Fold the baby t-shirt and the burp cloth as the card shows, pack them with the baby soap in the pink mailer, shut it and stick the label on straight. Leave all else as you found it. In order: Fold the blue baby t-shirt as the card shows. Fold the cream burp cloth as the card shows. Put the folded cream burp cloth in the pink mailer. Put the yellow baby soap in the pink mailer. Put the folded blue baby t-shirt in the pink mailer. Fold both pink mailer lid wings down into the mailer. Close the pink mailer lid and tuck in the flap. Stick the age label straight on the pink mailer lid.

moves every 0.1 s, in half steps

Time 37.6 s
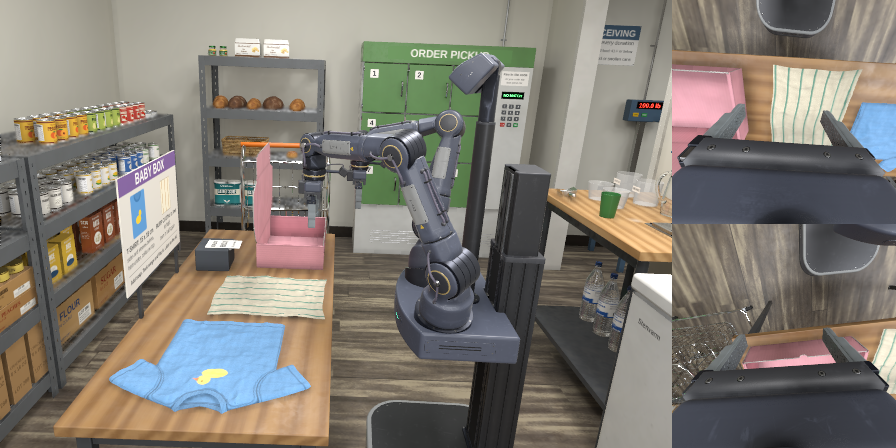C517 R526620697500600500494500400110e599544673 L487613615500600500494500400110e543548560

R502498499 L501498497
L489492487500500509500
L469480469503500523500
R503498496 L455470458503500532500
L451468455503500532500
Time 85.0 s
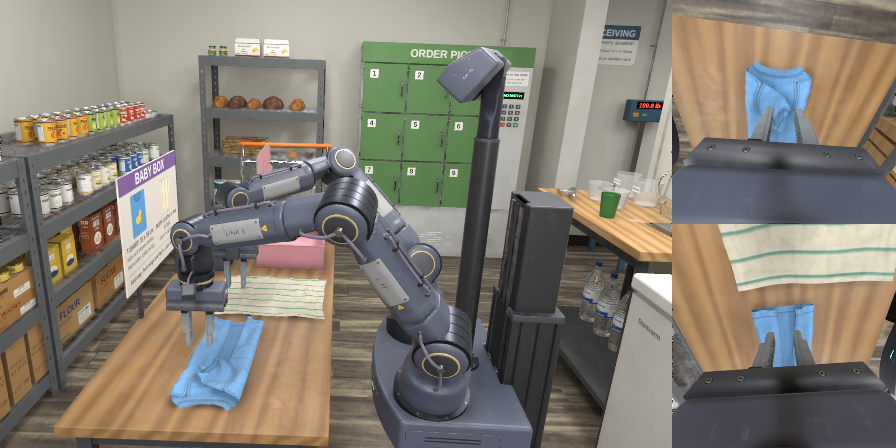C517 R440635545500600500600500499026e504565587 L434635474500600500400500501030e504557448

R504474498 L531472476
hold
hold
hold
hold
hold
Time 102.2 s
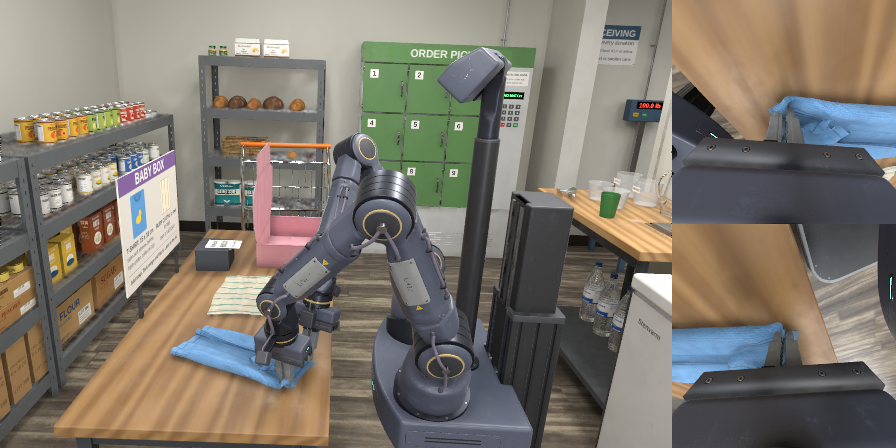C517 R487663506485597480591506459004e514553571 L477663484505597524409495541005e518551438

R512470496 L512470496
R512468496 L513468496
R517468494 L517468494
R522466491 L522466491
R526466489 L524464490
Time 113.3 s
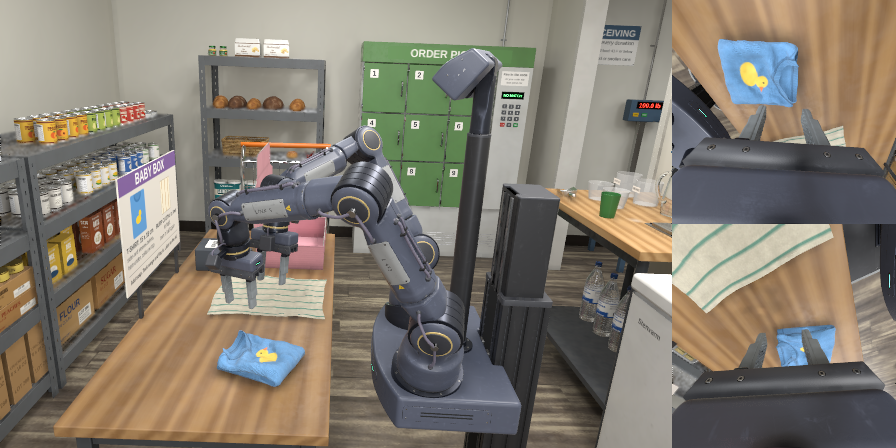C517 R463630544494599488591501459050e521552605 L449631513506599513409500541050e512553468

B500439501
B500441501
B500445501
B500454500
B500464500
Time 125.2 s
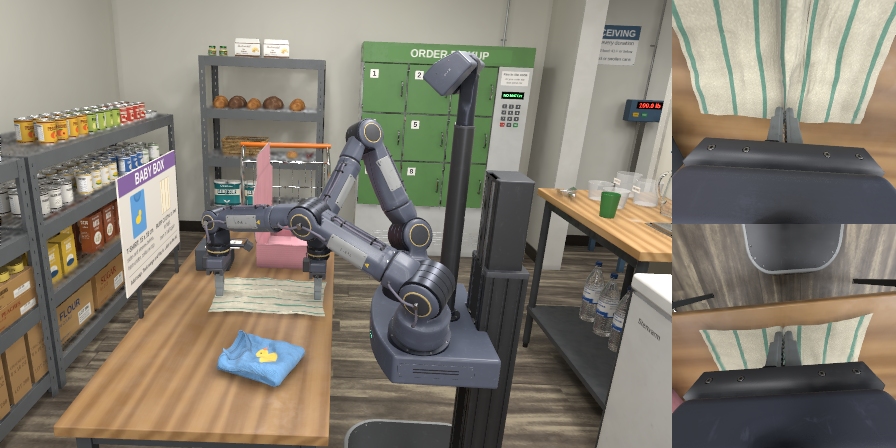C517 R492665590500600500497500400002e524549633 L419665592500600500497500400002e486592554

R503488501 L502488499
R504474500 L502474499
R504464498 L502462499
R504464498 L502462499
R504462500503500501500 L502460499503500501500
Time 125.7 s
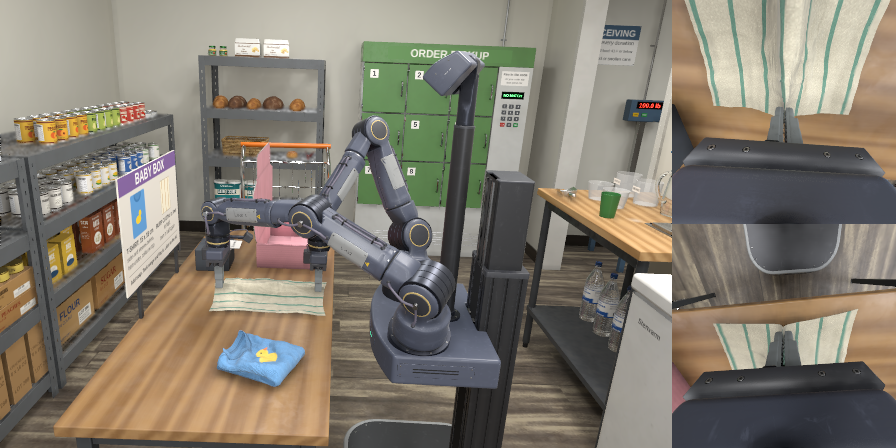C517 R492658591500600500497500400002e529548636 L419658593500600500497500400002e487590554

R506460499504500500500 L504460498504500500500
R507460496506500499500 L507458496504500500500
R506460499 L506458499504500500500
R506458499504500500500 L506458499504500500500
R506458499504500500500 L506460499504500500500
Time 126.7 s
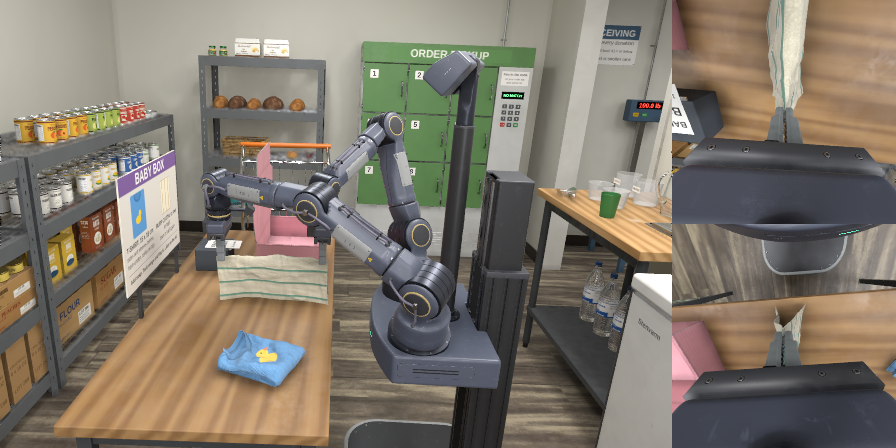C517 R495637590500600509497509400002e541544638 L421637592501600509497509400002e490581550

R506462499506500499500 L506462499506500499500
R504476500 L504478500
R502492499502500499500 L502492499
L502498499
hold
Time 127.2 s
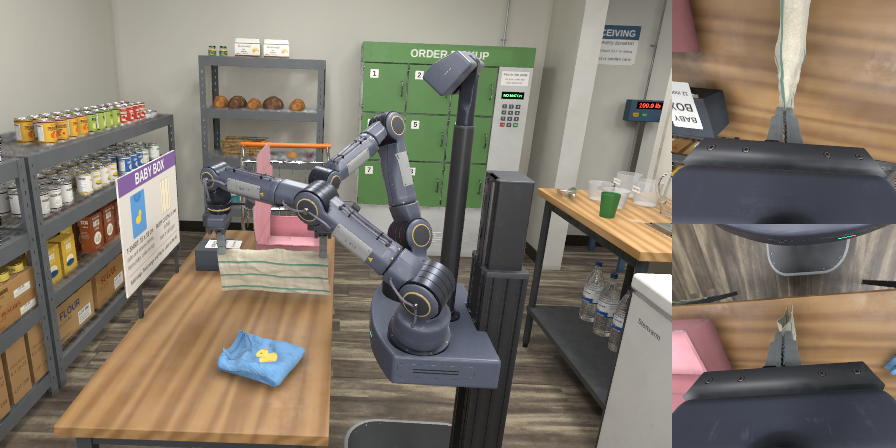C517 R495632590501599512497512401002e542544638 L422632592501599511497511401002e490580549

L502500499503500501500
R501506493503500501500 L500506491
R498514483506500499500 L498512483504500500500
R496518478508500498500 L497516479507500501500
R497518479507500501500 L496518478509500500500
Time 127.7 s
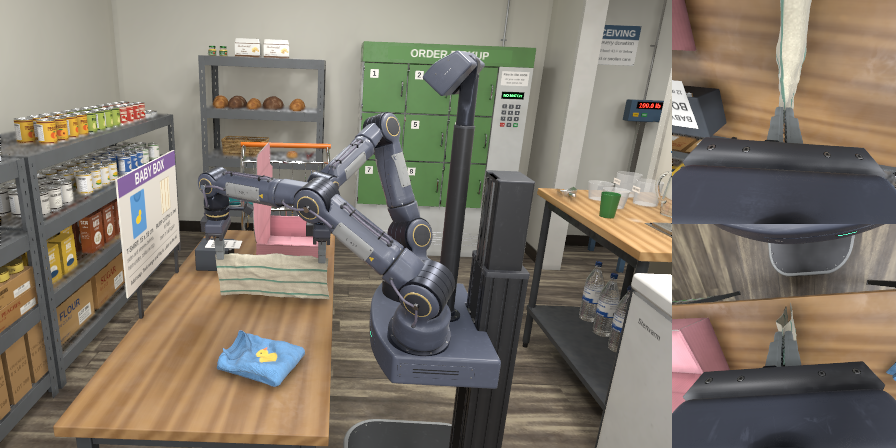C517 R494635587502599516497516401002e537544635 L421635589501599516497516401002e491577545

R497518479507500501500 L496518478509500500500
R498518479507500501500 L498518479509500500500
R498518479508500498500 L497516477506500499500
R498518479508500498500 L498516479506500499500
R498518479507500501500 L497518479509500500500
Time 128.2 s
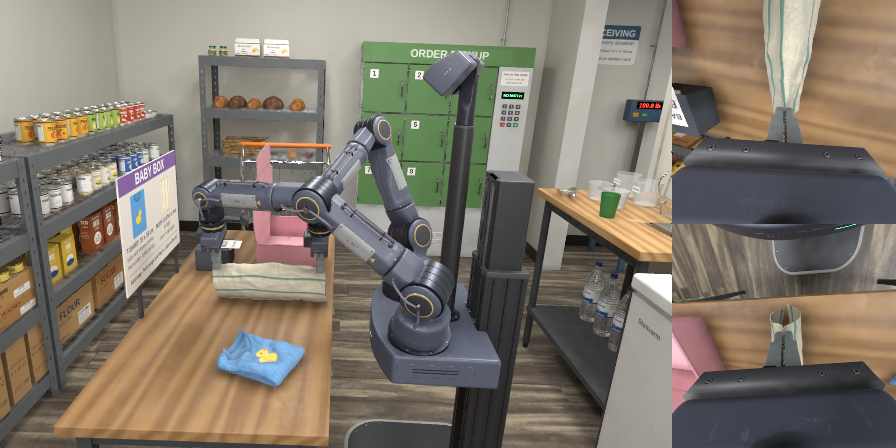C517 R493640581502597523497523403002e530546627 L420640583502597523497523403002e490575538

R498518479507500501500 L498518479509500500500
R498518479506500499500 L498518479507500501500
R497518479508500498500e470516470 L496516478507500501500
R498518479509500500500e471516469 L496516478508500498500
R498518479507500501500 L498518479508500498500
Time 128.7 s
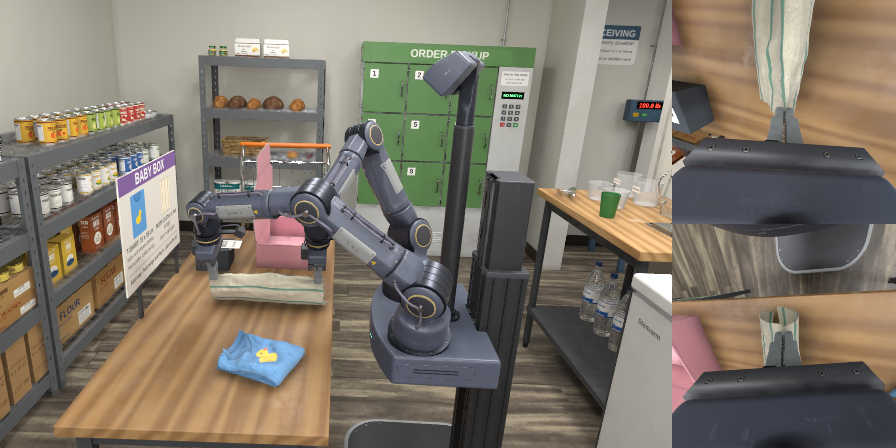C517 R492645575502595530497530405002e523549618 L419645577502595530498530405002e489575531

R498518479507500501500 L498518479507500501500
R498518479508500498500 L497516479507500501500
R498518479508500498500 L498516479509500500500
R499518480507500501500 L499516480509500500500
R501518479507500501500 L500516478507500501500
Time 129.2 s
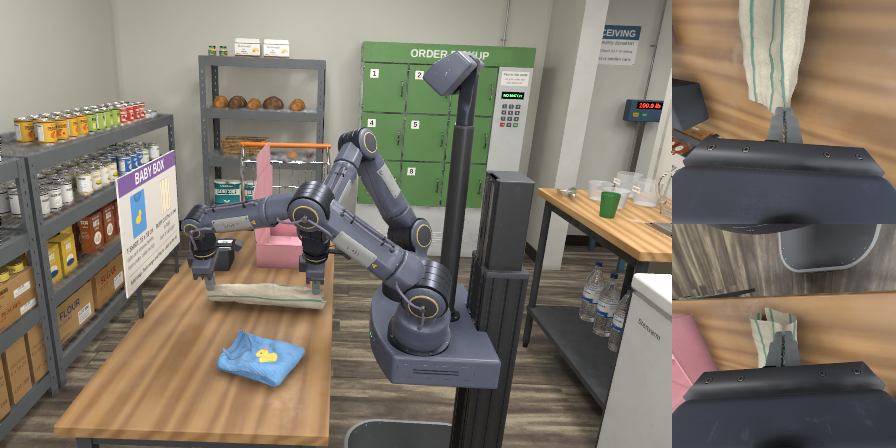C517 R491651569502593537497537407002e518553608 L418650571502593537497537407002e488575524

R501516479506500499500 L501516479506500499500
R501516479506500499500 L501516479506500499500
R501518479506500499500 L499518480509498500500
R501518479509500500500 L501516479509500500500
R501516479509500500500 L501516479506500499500
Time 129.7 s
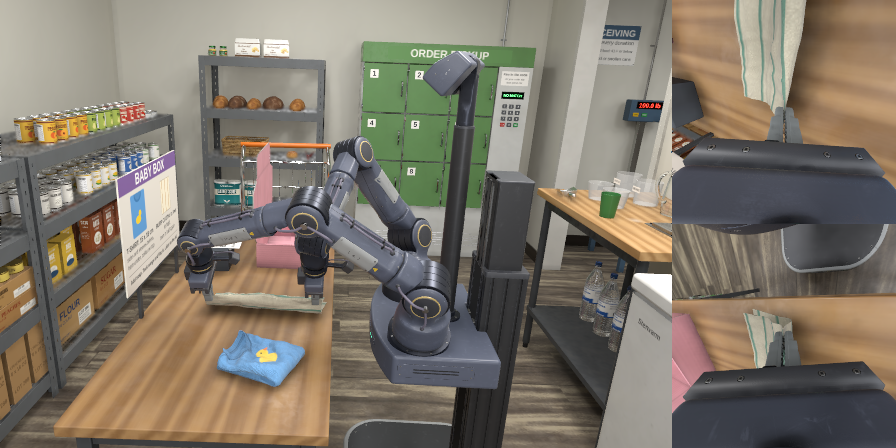C517 R490656564503590544497544410002e515558599 L418655565503590543498543410002e487577518

R500516478506500499500 L501516479506500499500
R501516479506500499500 L501518479507500501500
R501516479507500501500 L500516478509500500500
R501516479509500500500 L498512479509500500500
R501514479509500500500 L500514478509500500500
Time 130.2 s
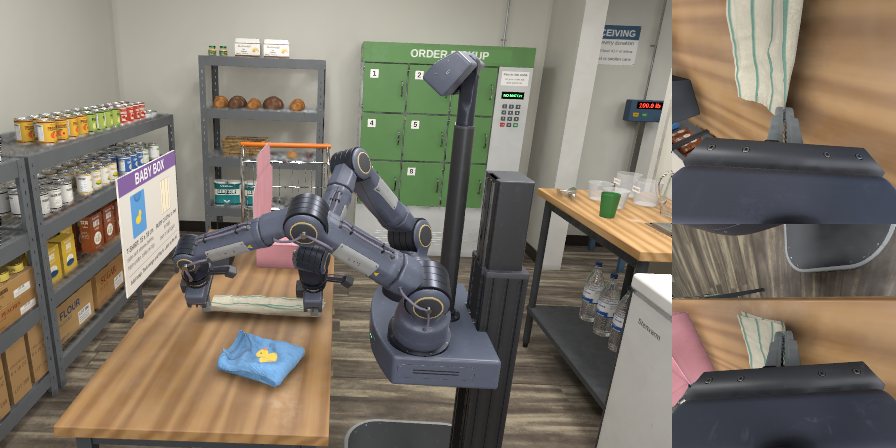C517 R490660557503587550498550413002e513564589 L417660559503587550498550413002e486579511

R501512479509500500500 L501514479509500500500
R502508486 L500508487506500499500
R503502496502500499500
hold
hold
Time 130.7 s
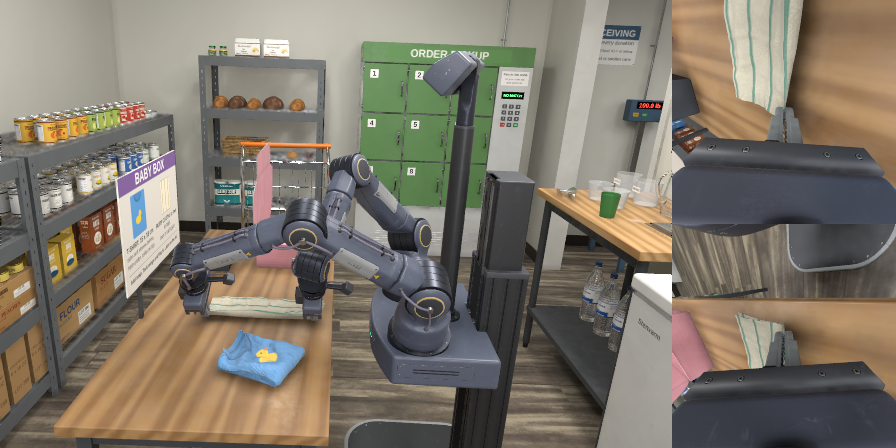C517 R490662555503585553498553415002e512568584 L417662557504585553498553415002e485581508

R501500502
hold
hold
R503498501 L502498504
hold
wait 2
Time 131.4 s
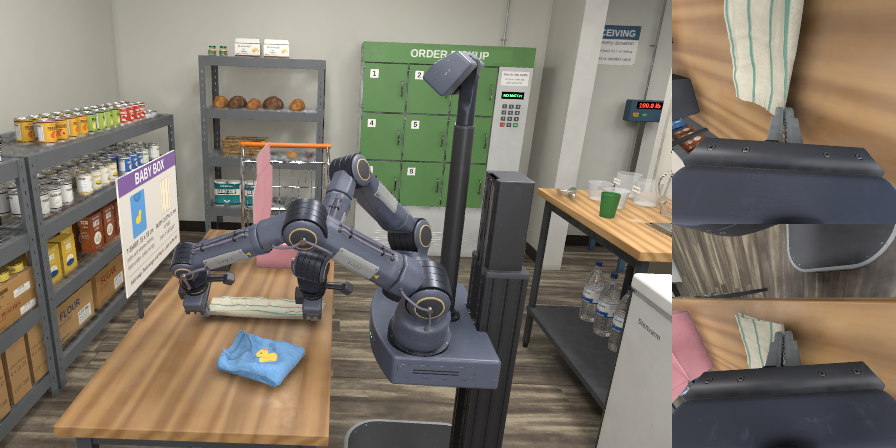C517 R490662555503585553498553415002e512568584 L417662557503585553498553415002e485581508

R502498499496500502510 L502496499496500502510
R501496497492500502518 L501494497492500502518
R504494498491500500500 L502494499491500500500
R501494497491500500519 L502494499491500500528
R501494497491500500500 L501494497491500500500
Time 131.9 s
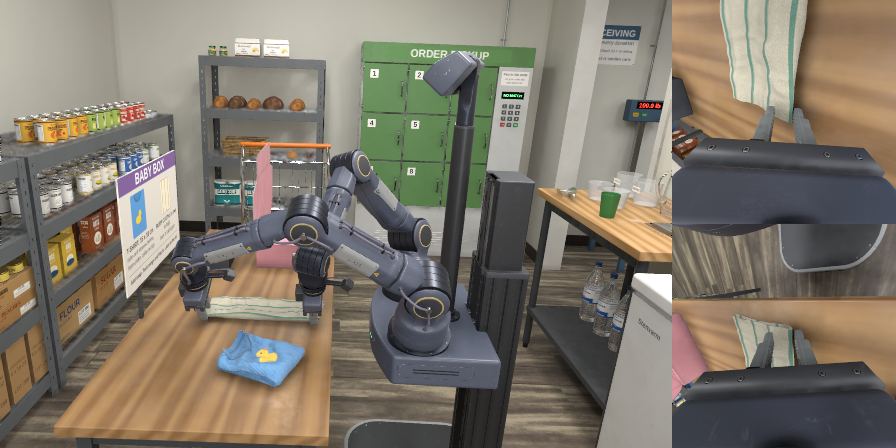C517 R490661554503588547498547412030e512566587 L417661556503588547498547412030e486580510

R503496496489500501500 L500494496489500501500
R501498493487500502500 L502498495487500502500
R500500491483500502500 L502500490483500502500
R501502488480500501500 L503502487481500503500
R501502488482500500500 L502502490483500502500
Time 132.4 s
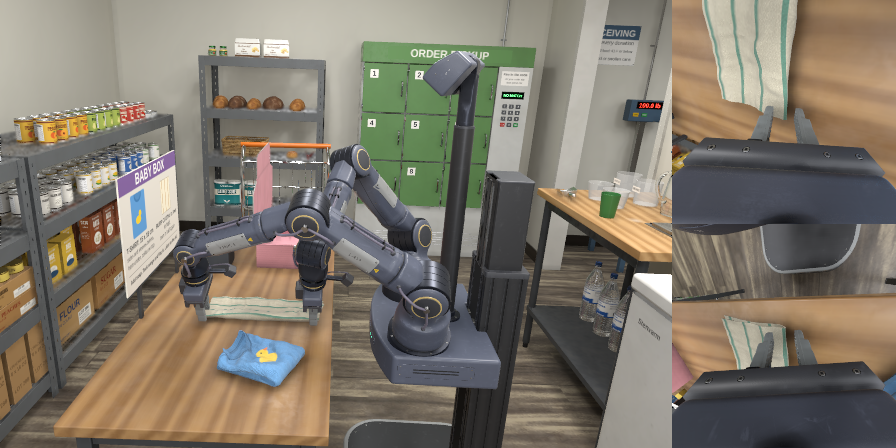C517 R490661551502594534497534406030e512563592 L417661553502594534497534406030e487578515

R501502488483500502500 L501502488482500500500
R501502488481500503500 L500500487480500501500
R500498487479500502500 L502498486479500502500
R501496484479500502500 L501496484479500502500
R500496482477500503500 L500496482477500503500
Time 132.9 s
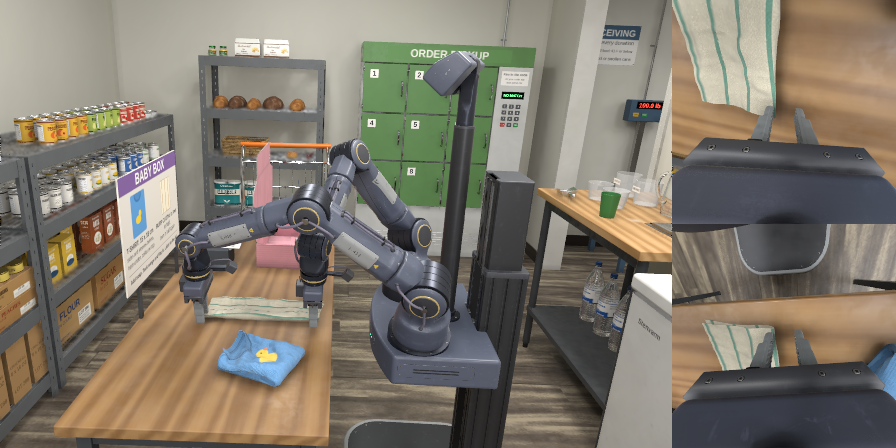C517 R490661547501599516497516401030e512560598 L416661549501599516497516401030e487576521

R500494482476500501500 L500494482477500503500
R501482488482500500500 L502482490482500500500
R502470495487500502500 L503468496487500500500
R504462498489500501500e506488530 L503462496489500501500
R501462502491498500503e503490532 L504462498492502502500
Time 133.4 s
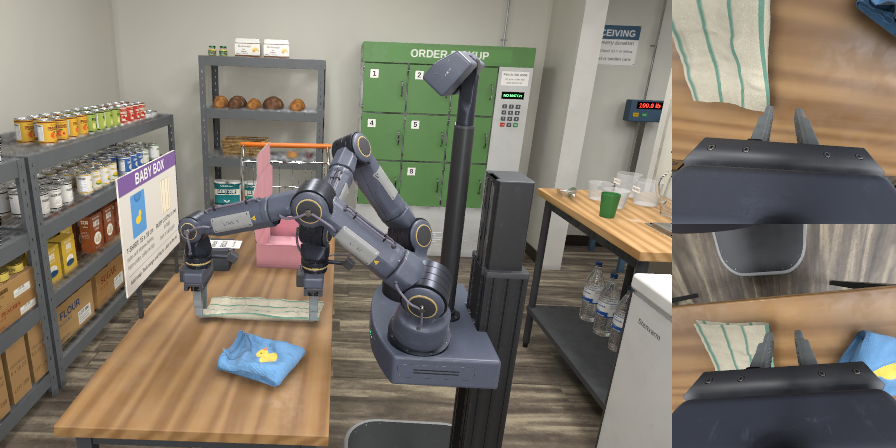C517 R490654545500600501497501400030e514557606 L416654547500600501497501400030e489574527

R494470519494486501500 L514470497498514501500
R490478538495472503500 L527476496503528501503
R488480548495466503500 L530478494504534503500
R488480548495466503503 L531480496505536502505
R489480546496466502500 L530480494505534502500
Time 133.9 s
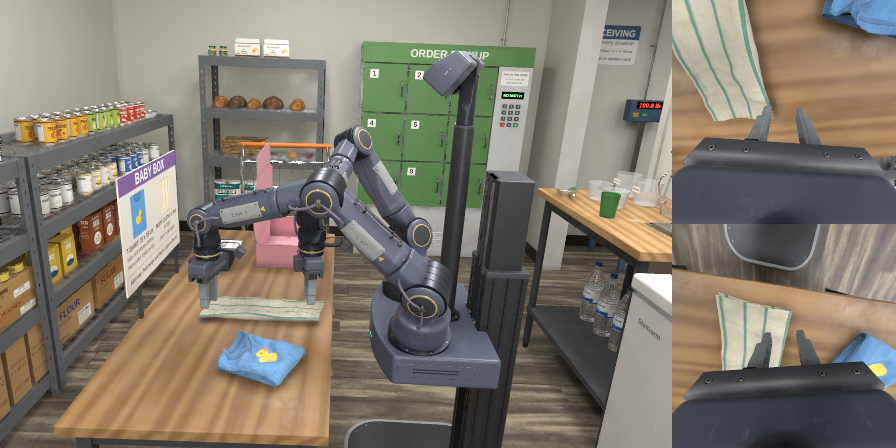C517 R486649555499600496524496403035e515554619 L423649545499600504470504405035e494567522

R489480546496464502500 L532478493505534502500
R487480546495466503500 L532480493505534502500
R488480548495466503503 L530480494505534502503
R490480547495466503500 L531480496505534502500
R489482546496466502500 L531480496505534502500
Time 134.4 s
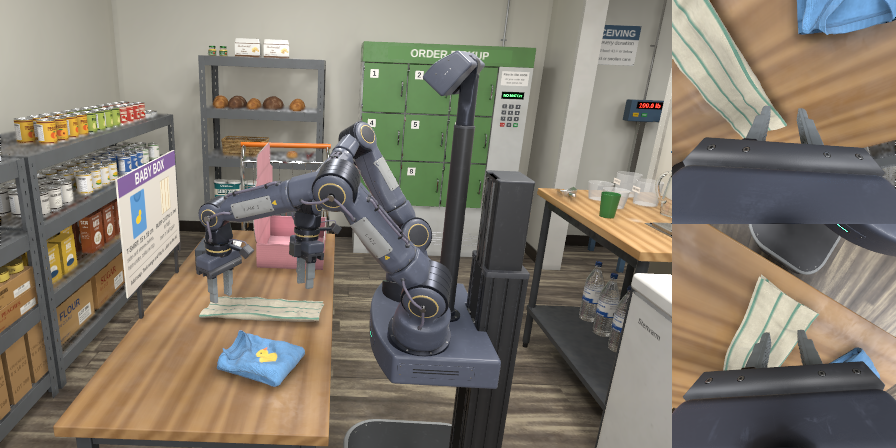C517 R483643568499600490554493416038e519552634 L431643544499600509441507420038e501560515

R489480546496466502500 L532480493505534502500
R487482542495466503500 L531480496505532502500
R477488529496466504500 L531486505504534504500
R467496514496468506503 L530496512504534504503
R463500507496468506500 L529500514504534504500
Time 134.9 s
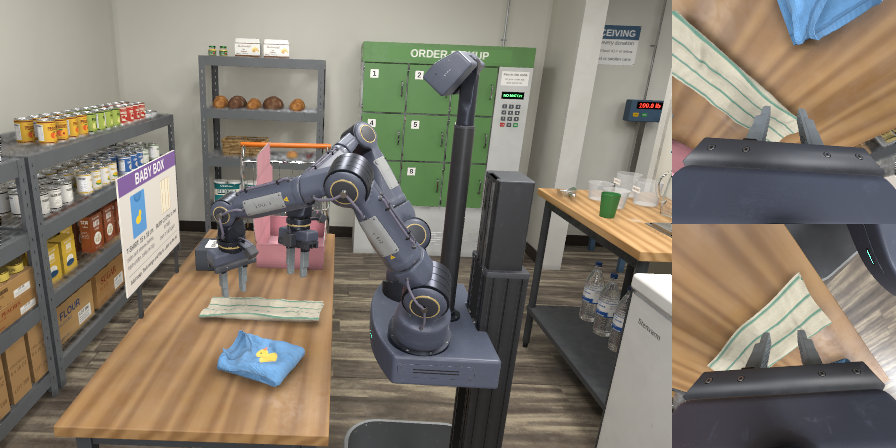C517 R476640576499599486578492438038e521554642 L439640545500599514418508443038e507556509

R463500507496466506500 L529498517505532506500
R463498507495466507500 L529498517505532506500
R463498507495466507500 L530498516505534506500
R465500506495466507500 L530498516505532506500
R463500507495466507500e473526518 L530498516505534506500
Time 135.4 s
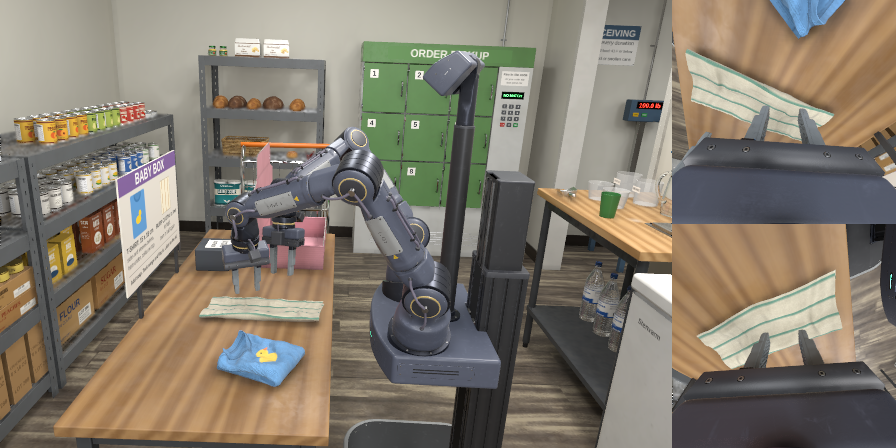C517 R465641578498598481594495467041e515558646 L447640549499598519404504472041e512554505

R464498509496468506500 L530498516504534504500
R463498507495468507500 L530500516504534504500
R465498506495466507500 L530498516505532506500
R468500507496468506500 L529498514505530506500
R479500503497480504500 L519498511504520503500
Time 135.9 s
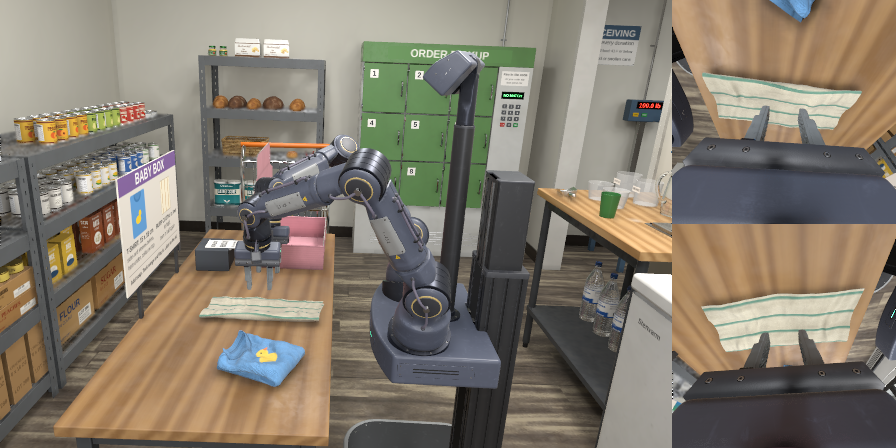C517 R456640579499597476600499494041e509565649 L454640553500597523400500500041e515553502

hold
L503498501
R503498501
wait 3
R503498501
hold
hold
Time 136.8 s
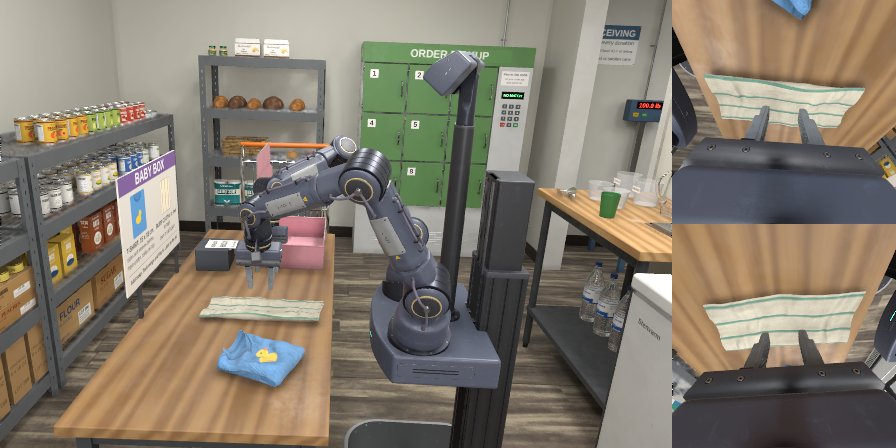C517 R455640580500597476600500497041e508566649 L454640554501597524400500503041e515553501

hold
R502538495498500501500 L502538504
R500576491498500501504 L500576509503500501504
R500594491498500501500 L501594511
R502584490 L500584509503500501500
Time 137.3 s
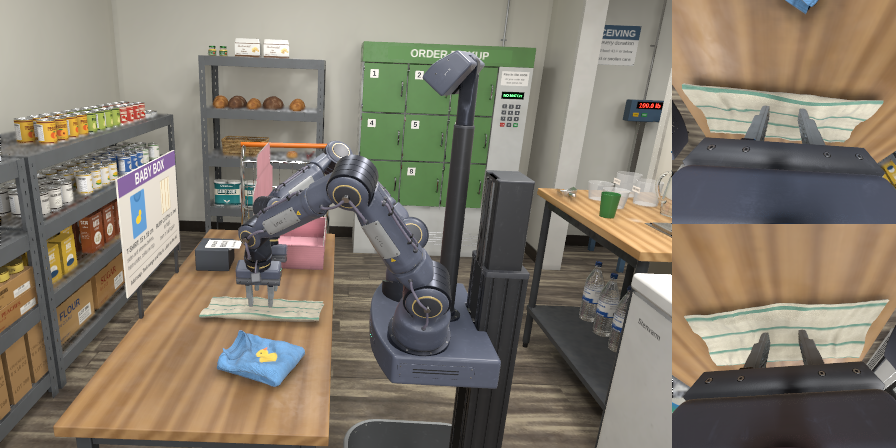C517 R455656578499597475600500497041e504570649 L454656556501597525400500503041e509556503

R502554495498500501500 L503554505
R501522497 L503522501
R503508501 L503508501
R502506499 L502508499
R502508499 L502508499
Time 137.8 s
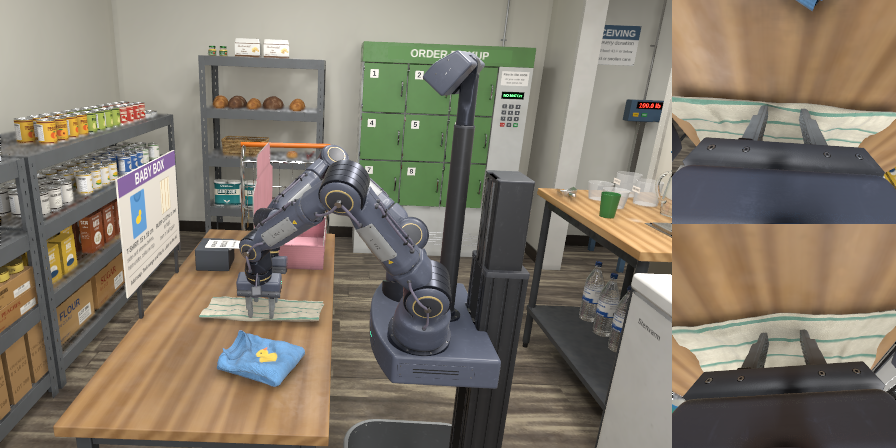C517 R455663577499597474600500497045e501573648 L454663556501597526400500503045e505559503

R502508499 L502508499
R503508501 L503508501
R501506502 L501506502
R501504502 L501504502
hold
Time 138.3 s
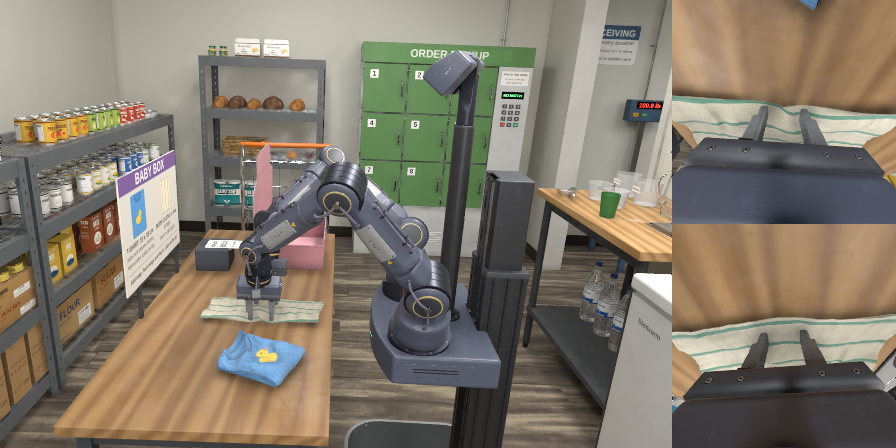C517 R455664577499597474600500497045e500574648 L454664556501597526400500503045e504560504

L502500499
hold
R500502500500500500490 L502500499500500500490
R500502500500500500490 L503500501500500500490
R501502502500500500490 L503500501500500500490
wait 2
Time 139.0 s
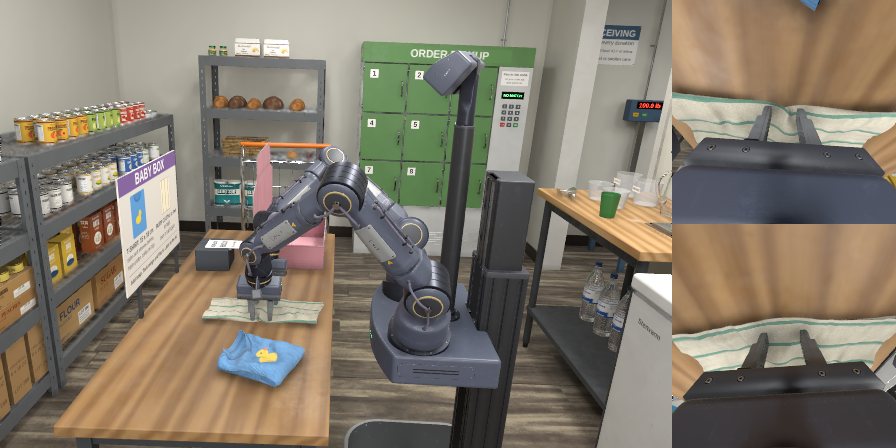C517 R455664577500596474600500497045e500574648 L454664556501597526400500503035e504560504

L500500500500500500503
hold
hold
R503502501500500500503
hold
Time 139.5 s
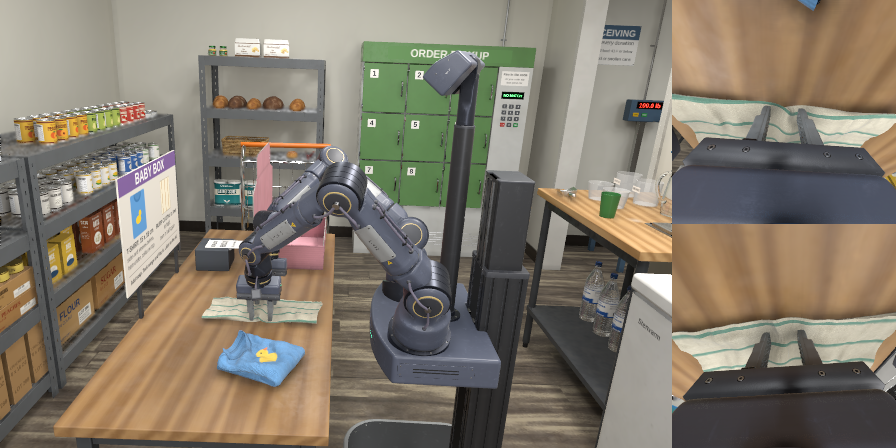C517 R455664577499596474600500497038e500574648 L454664556501597526400500503038e504560504

R503502501501500502492 L502500499500500500491
hold
R502502499502500499500
hold
hold
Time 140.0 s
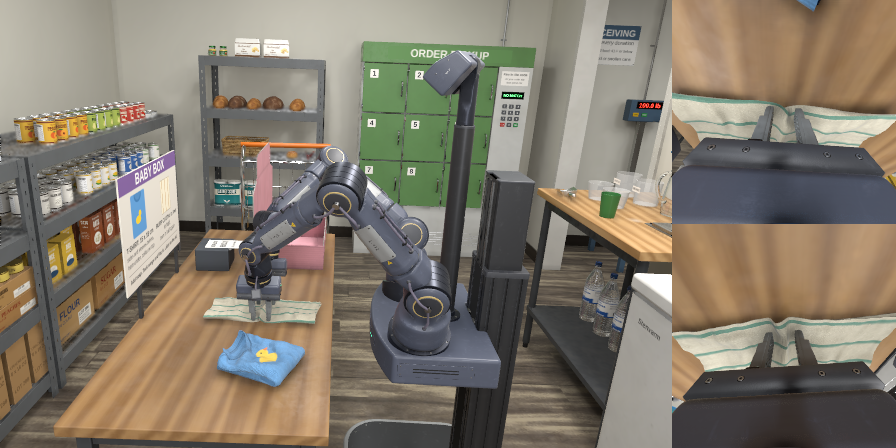C517 R455664577500597474600500497030e500574648 L454664556501597526400500503030e504560504

L503500501500500500503
R501502502500500500494 L503500501500500500495
hold
hold
hold
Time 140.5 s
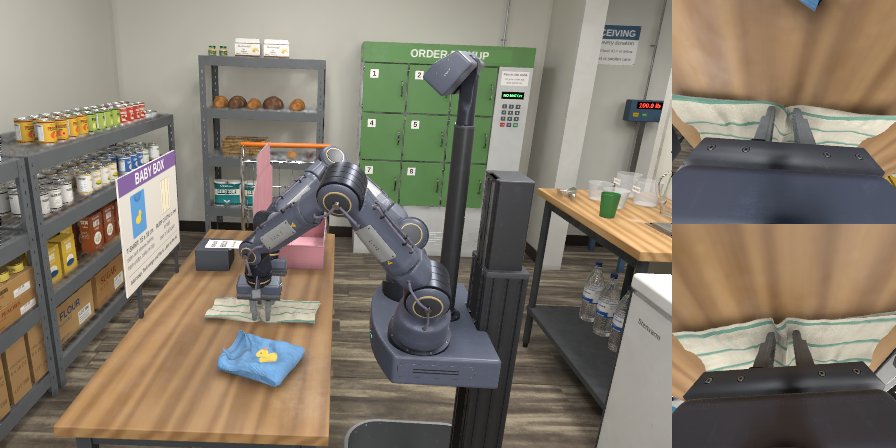C517 R455664577500597474600500497024e500574648 L454664556501597526400500503025e504560504

R503502501500500500493 L500500500501500502492
hold
L502500499500500500500
hold
hold
R503502501500500500494 L501500502500500500495
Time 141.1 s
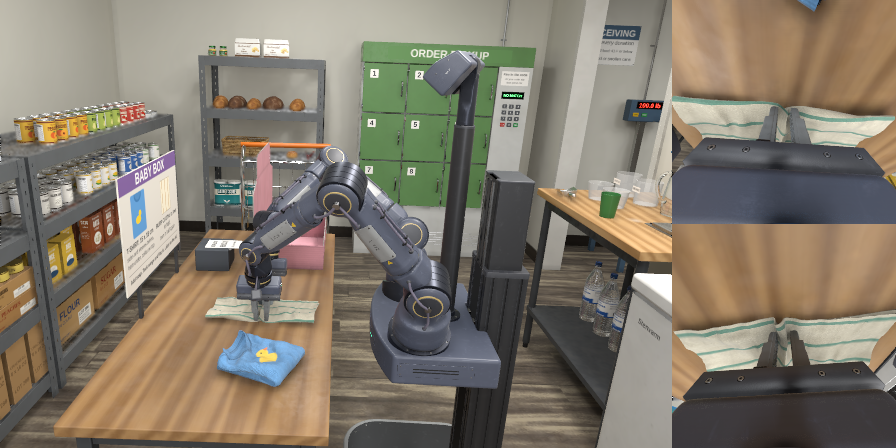C517 R455664577500597474600500497018e500574648 L454664556501597526400500503017e504560503

hold
hold
R501502502500500500494 L502500499500500500494
R501502502501500502494 L502500499500500500494
hold
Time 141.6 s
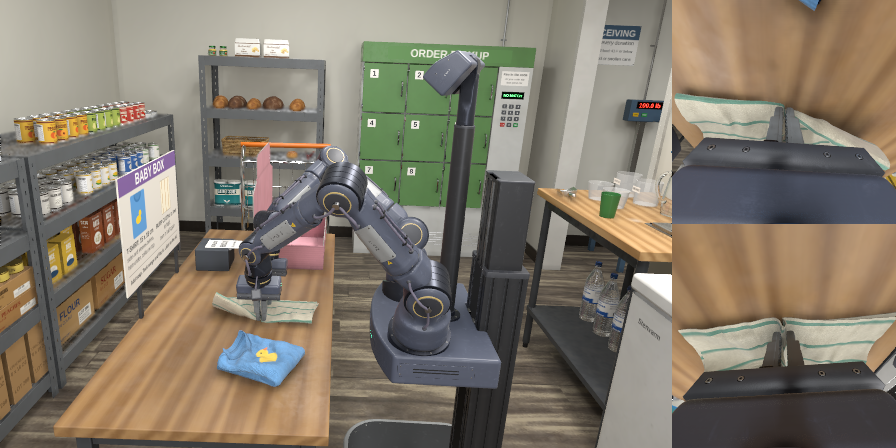C517 R455664577499597474600500497008e500574648 L454664556501597526400501503004e504560503

hold
hold
hold
hold
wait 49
R501490502 L502490499
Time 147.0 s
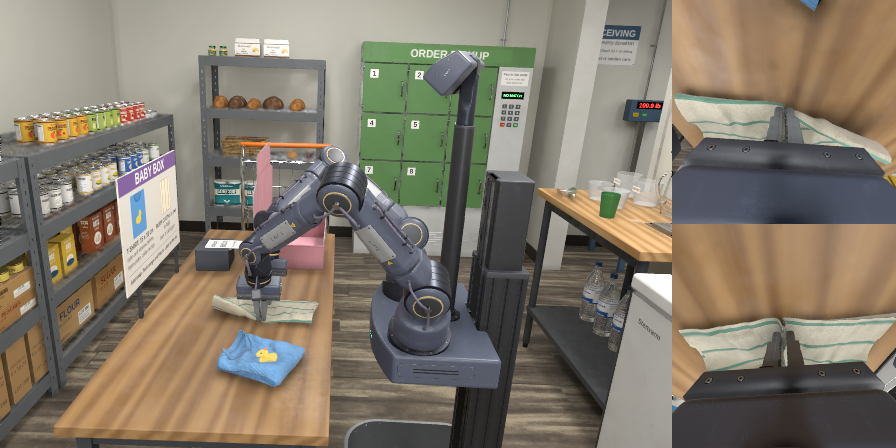C517 R455664577499597474600500497008e500574648 L454664556501597526400501503004e504560503

R501478502 L502478499
R503472501500500500500e505496506 L502470499499500503495
R503470501 L502470499
R501470502 L502470499500500500500
R501470502 L502468499
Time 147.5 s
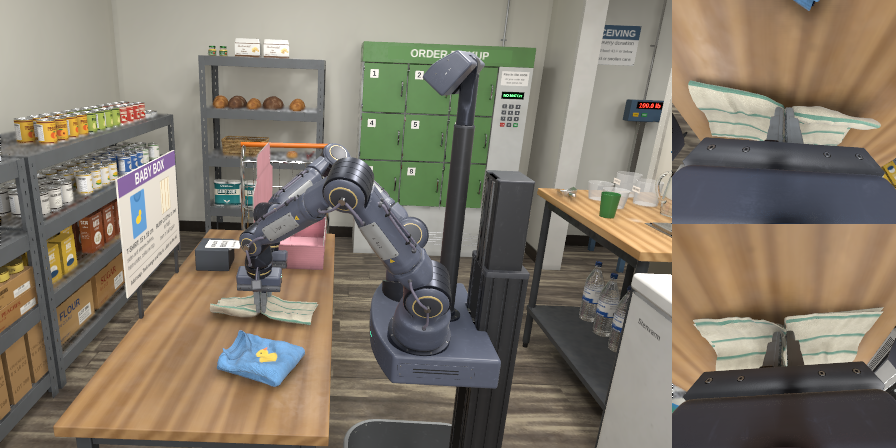C517 R455658578499597474600500497007e502572649 L454657556500597526400500503003e508557503

R502464499 L502462499
R503456501 L502456499
R501452502 L502454499
R503452501 L502454499
R503454501 L502454499
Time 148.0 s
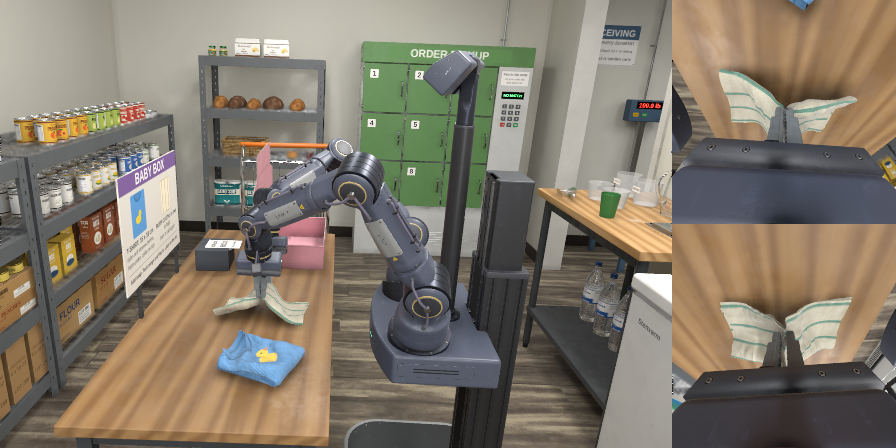C517 R455646578499597474600500497007e506568649 L454646556501597526400500503002e513554502

R503454501 L502452499
R501454502 L502454499
R501454502 L502454499
R503454501 L502452499
R504452500 L504454500
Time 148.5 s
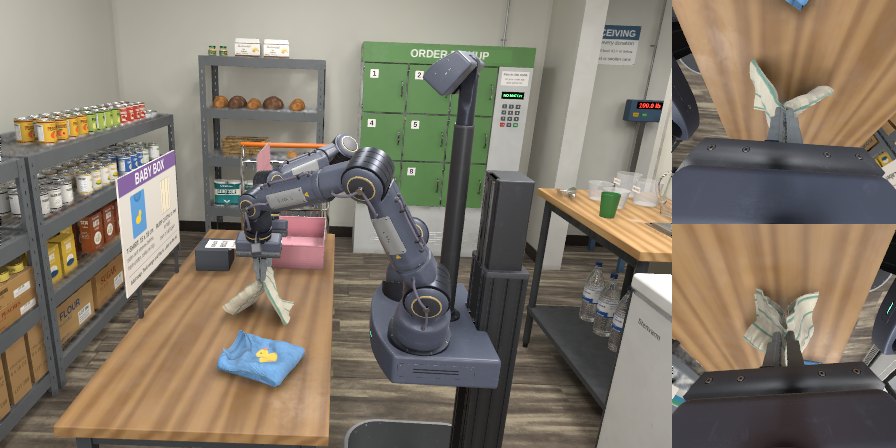C517 R455635578499597474600500497007e509564649 L454635556501597526400500503002e517552501

R512454501 L513454498
R521454501 L521452498
R525454501 L524454499
R524454499 L523454497
R524454499 L523454497
